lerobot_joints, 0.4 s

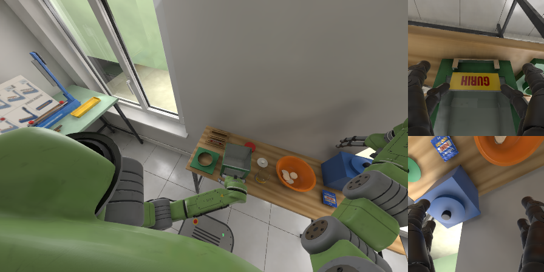R joints 30 41 46 19 142 115 50, 634 -514 313, 18 -10 -98, 47 89 0, 126, tips 18 -74 147, 18 74 147, -18 74 147, -18 -74 147. L joints -52 -27 40 80 2 -93 -1, 393 -31 68, 49 6 -87, -13 99 -1, 126, tips 18 74 146, 18 -74 147, -18 -48 147, -18 46 146. Torso joints 827. Base. Head 22 55. Camera 101 25 863, 53 22 -82, 38 -93 0
{"right_j1.pos": 29.9, "right_j2.pos": 40.6, "right_j3.pos": 46.3, "right_j4.pos": 18.9, "right_j5.pos": 142.4, "right_j6.pos": 114.8, "right_j7.pos": 49.8, "right_grip.pos": 100, "right_thumb_x.pos": 18.4, "right_thumb_y.pos": -73.9, "right_thumb_z.pos": 146.7, "right_index_x.pos": 18.4, "right_index_y.pos": 73.7, "right_index_z.pos": 146.7, "right_middle_x.pos": -18.4, "right_middle_y.pos": 73.7, "right_middle_z.pos": 146.7, "right_ring_x.pos": -18.4, "right_ring_y.pos": -73.7, "right_ring_z.pos": 146.7, "left_j1.pos": -52.2, "left_j2.pos": -26.5, "left_j3.pos": 39.8, "left_j4.pos": 79.7, "left_j5.pos": 2.0, "left_j6.pos": -92.8, "left_j7.pos": -0.7, "left_grip.pos": 100, "left_thumb_x.pos": 18.4, "left_thumb_y.pos": 74.4, "left_thumb_z.pos": 146.4, "left_index_x.pos": 18.4, "left_index_y.pos": -73.6, "left_index_z.pos": 146.9, "left_middle_x.pos": -18.4, "left_middle_y.pos": -47.8, "left_middle_z.pos": 146.7, "left_ring_x.pos": -18.4, "left_ring_y.pos": 45.8, "left_ring_z.pos": 146.1, "t1.pos": 826.9, "forward.pos": 0.0, "left.pos": 0.0, "turn_left.pos": 0.0, "pan.pos": 22.2, "tilt.pos": 54.6}

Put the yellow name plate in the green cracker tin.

{"right_j1.pos": 29.9, "right_j2.pos": 40.6, "right_j3.pos": 46.3, "right_j4.pos": 18.9, "right_j5.pos": 142.4, "right_j6.pos": 114.8, "right_j7.pos": 49.8, "right_grip.pos": 100, "right_thumb_x.pos": 18.4, "right_thumb_y.pos": -73.8, "right_thumb_z.pos": 146.7, "right_index_x.pos": 18.4, "right_index_y.pos": 73.6, "right_index_z.pos": 146.7, "right_middle_x.pos": -18.4, "right_middle_y.pos": 73.6, "right_middle_z.pos": 146.7, "right_ring_x.pos": -18.4, "right_ring_y.pos": -73.6, "right_ring_z.pos": 146.7, "left_j1.pos": -50.8, "left_j2.pos": -24.7, "left_j3.pos": 38.2, "left_j4.pos": 77.4, "left_j5.pos": 1.5, "left_j6.pos": -90.0, "left_j7.pos": -2.3, "left_grip.pos": 100, "left_thumb_x.pos": 18.4, "left_thumb_y.pos": 75.0, "left_thumb_z.pos": 146.0, "left_index_x.pos": 18.4, "left_index_y.pos": -73.9, "left_index_z.pos": 146.8, "left_middle_x.pos": -18.4, "left_middle_y.pos": -28.0, "left_middle_z.pos": 145.7, "left_ring_x.pos": -18.4, "left_ring_y.pos": 25.9, "left_ring_z.pos": 144.3, "t1.pos": 826.9, "forward.pos": 0.1, "left.pos": 0.0, "turn_left.pos": 0.0, "pan.pos": 22.2, "tilt.pos": 54.6}
